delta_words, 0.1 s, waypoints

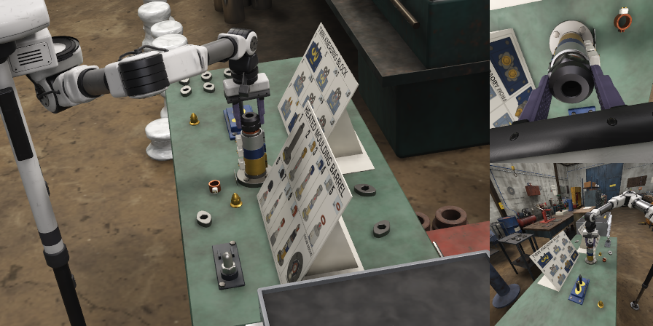R -83 989 1739, 0 100 0, -98 0 -21, 50. Base. Camera 1166, -5 54 84, 100 10 0

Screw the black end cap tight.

R right 1 up 1 cw 23 close 10 B501500500
